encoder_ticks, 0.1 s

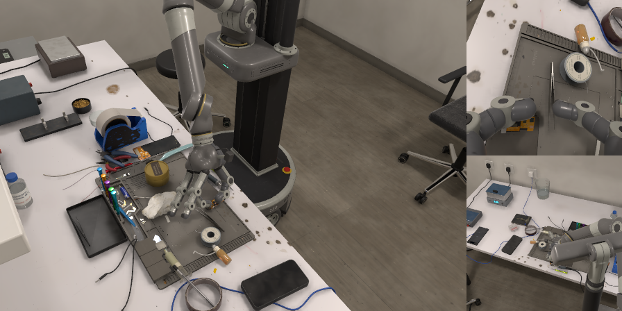R joints -16 51 36 101 -42 8 58, 504 540 46, 15 57 -81, 95 13 27, 18, tips 0 -22 158, 30 125 157, 0 20 160, -30 125 157. Torso joints 682. Camera 913 1159 905, -45 -59 -67, -82 57 5
1863,2623,2457,3198,1571,2137,2708,18,0,-22,158,30,125,157,0,20,160,-30,125,157,682

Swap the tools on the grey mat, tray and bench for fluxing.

1854,2542,2415,3308,1613,2065,2761,21,0,-23,158,30,125,157,0,21,160,-30,124,157,682
